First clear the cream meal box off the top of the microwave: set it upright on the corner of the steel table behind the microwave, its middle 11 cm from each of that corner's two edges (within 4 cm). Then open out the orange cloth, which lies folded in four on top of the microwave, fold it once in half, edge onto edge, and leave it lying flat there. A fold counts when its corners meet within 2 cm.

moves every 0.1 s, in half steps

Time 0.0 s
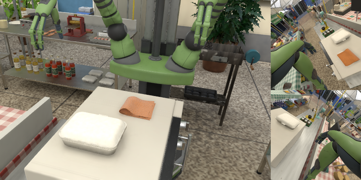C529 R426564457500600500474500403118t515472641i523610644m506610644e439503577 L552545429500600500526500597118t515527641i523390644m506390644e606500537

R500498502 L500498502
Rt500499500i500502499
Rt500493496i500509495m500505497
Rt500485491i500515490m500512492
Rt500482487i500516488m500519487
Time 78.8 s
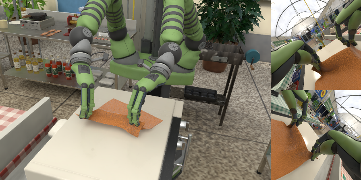C529 R465602399492595470530473408001t515530646i525545645m506546644e472527529 L505600389478588458540547579000t514469646i524454645m506454644e546524517

Le466524499
hold
L502496500
R500498502
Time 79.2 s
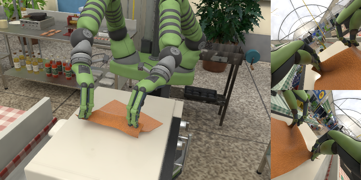C529 R465602399491594467530471409001t515530646i525545645m506546644e471526530 L504599388476585453540553575000t514469646i524454645m506454644e541526517

hold
hold
hold
hold
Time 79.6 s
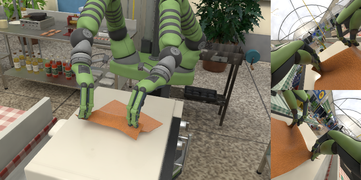C529 R464602399491594467530471409001t515530646i525545645m506546644e471526530 L504599387476585453540553575000t514469646i524454645m506454644e541526517

hold
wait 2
Le521496489
L502500502e540488482
Le555484476
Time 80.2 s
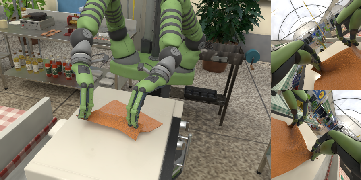C529 R464602399491594467530471409001t515530646i525545645m506546644e471527530 L504600387476585453540553575000t514469646i524454645m506454644e543525517

Le559484476
Le559486476
L503496504e555488476
Le553492477
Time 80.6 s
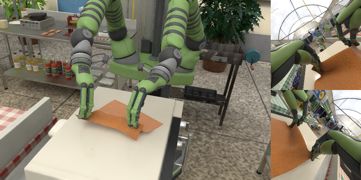C529 R464602399491594467530471409001t515530646i525546645m506546644e471526530 L504600387476585453540553575000t514469646i524454645m506454644e552523513

L501498504504500499500e551494477
R498498502504498499500 L498496502512498496500e553498475
R496498501508498499500 L494494503521496491500
R494498499510498497500 L492490501528496486500
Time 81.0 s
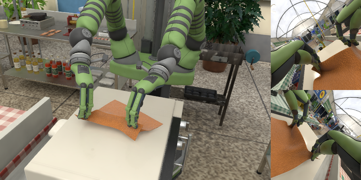C529 R464602399492595469530473409001t515530646i525545645m506546644e471527529 L504600388479589459540546579000t514469646i524454645m506454644e560522510

R492498497512496496500 L494486499534494483500
R490498497514496496500 L494482497536494483500e572544438
R490498497516496498500 L494480497540492482500
R488498498516496498500 L492484499542492482500
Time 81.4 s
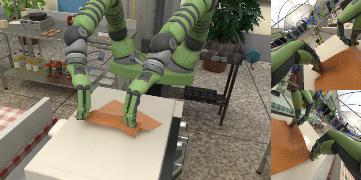C529 R463602398494597476532479407001t515530646i525545645m506546644e473531526 L503599388489597478540525588000t514469646i524454645m506454645e571527501

R490498497516496498500 L492488499542494482500
R490498499514496498500 L492490499542494482500
R492498499512498498500 L492492499536496483500
R492498501508498499500 L494492501530496486500
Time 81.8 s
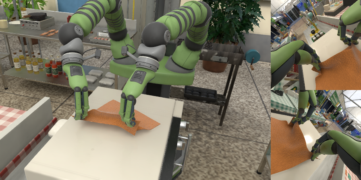C529 R462602398495599484533486407001t515530646i525545645m506546644e473536522 L502598388500600500538500592000t514469646i524454645m506454645e566540493

L497494505521496491500
R496498503502498500500 L499496506511498494500
hold
hold
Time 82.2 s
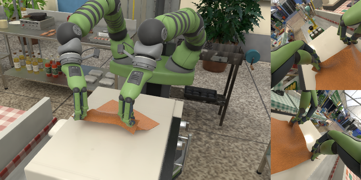C529 R461602398496599485534488407001t515530646i525545645m506546644e473538521 L501597389503600507537492592000t514469646i524454645m506454645e559550490

R499498504500500500500 L503498504
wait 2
R501506504
R501514504
R503520504
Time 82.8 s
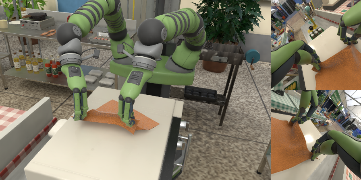C529 R461603398496599485533488407001t515530646i525545645m506546644e473538521 L501598389503600507537492592000t514469646i524454645m506454645e558550490

R503522506i496490495
R503518506t500510500i497494496m500498498
R501510504t500502500i498503498m500505499
Rt500496501i499509499m500510500
